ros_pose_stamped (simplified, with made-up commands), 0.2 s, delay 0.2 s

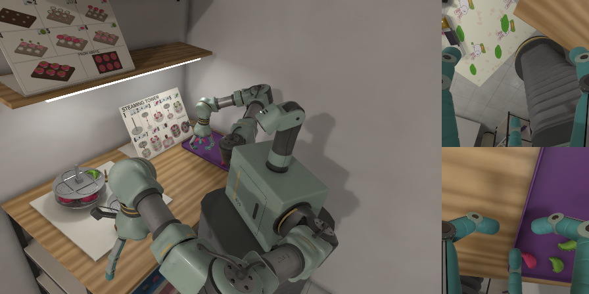R -13 -611 899, 0 1 -100, -98 -19 0, 45, tips 0 -30 132, 26 15 133, -27 15 133. L 449 50 1106, 0 0 -100, 0 -100 0, 142, tips 0 82 147, 71 -41 147, -71 -41 147. Base. Camera 522 495 1721, -43 -72 -55, -89 43 13
right_pose: {position: {x: -0.0128, y: -0.6110, z: 0.8990}, orientation: {x: -0.772, y: 0.636, z: 0.002, w: 0.005}}
right_gripper: {position: 0.0451}
right_thumb: {thumb_x: 0.0000, thumb_y: -0.0304, thumb_z: 0.1324}
right_index: {index_x: 0.0264, index_y: 0.0151, index_z: 0.1328}
right_middle: {middle_x: -0.0269, middle_y: 0.0152, middle_z: 0.1327}
left_pose: {position: {x: 0.4493, y: 0.0495, z: 1.1056}, orientation: {x: -1.000, y: 0.000, z: 0.002, w: 0.000}}
left_gripper: {position: 0.1421}
left_thumb: {thumb_x: 0.0000, thumb_y: 0.0820, thumb_z: 0.1466}
left_index: {index_x: 0.0711, index_y: -0.0410, index_z: 0.1465}
left_middle: {middle_x: -0.0711, middle_y: -0.0410, middle_z: 0.1465}
base: {forward: 0.0000, left: 0.0000, turn_left: 0.000}

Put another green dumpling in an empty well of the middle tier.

right_pose: {position: {x: -0.1372, y: -0.6367, z: 0.8722}, orientation: {x: -0.778, y: 0.628, z: 0.001, w: 0.002}}
right_gripper: {position: 0.0455}
right_thumb: {thumb_x: 0.0000, thumb_y: -0.0304, thumb_z: 0.1323}
right_index: {index_x: 0.0262, index_y: 0.0154, index_z: 0.1328}
right_middle: {middle_x: -0.0269, middle_y: 0.0153, middle_z: 0.1326}
left_pose: {position: {x: 0.4499, y: 0.0494, z: 1.1052}, orientation: {x: -1.000, y: 0.000, z: 0.002, w: 0.000}}
